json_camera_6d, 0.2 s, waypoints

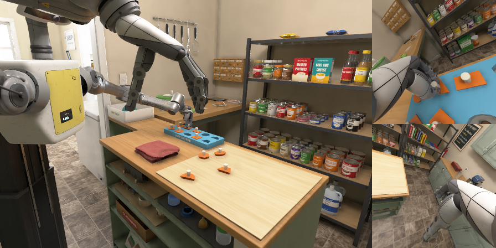R -38 -37 401, -1 96 28, 100 1 -1, 104, tips 9 -10 133, 25 112 135, 7 113 135, -11 113 131. L 16 8 1561, 1 94 35, -50 30 -81, 7, tips 16 -37 134, 25 -60 135, 6 -61 136, -11 -47 60. Base. Camera 515, 0 -96 -28
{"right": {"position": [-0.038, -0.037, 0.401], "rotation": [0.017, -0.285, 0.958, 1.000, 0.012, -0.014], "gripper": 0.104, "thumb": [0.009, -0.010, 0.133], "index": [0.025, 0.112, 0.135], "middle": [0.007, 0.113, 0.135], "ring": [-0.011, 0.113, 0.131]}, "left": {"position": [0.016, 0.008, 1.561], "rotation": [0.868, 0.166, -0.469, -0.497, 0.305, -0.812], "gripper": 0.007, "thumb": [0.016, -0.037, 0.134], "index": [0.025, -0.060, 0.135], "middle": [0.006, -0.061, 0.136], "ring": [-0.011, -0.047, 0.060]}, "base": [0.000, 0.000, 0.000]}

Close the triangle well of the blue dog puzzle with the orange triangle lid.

{"right": {"position": [-0.039, -0.037, 0.401], "rotation": [0.017, -0.285, 0.958, 1.000, 0.013, -0.014], "gripper": 0.104, "thumb": [0.009, -0.010, 0.133], "index": [0.025, 0.112, 0.135], "middle": [0.007, 0.113, 0.135], "ring": [-0.011, 0.113, 0.131]}, "left": {"position": [0.016, 0.014, 1.562], "rotation": [0.868, 0.166, -0.469, -0.497, 0.305, -0.812], "gripper": 0.000, "thumb": [0.014, -0.047, 0.131], "index": [0.024, -0.054, 0.133], "middle": [0.007, -0.056, 0.133], "ring": [-0.011, -0.047, 0.060]}, "base": [0.000, 0.000, 0.000]}
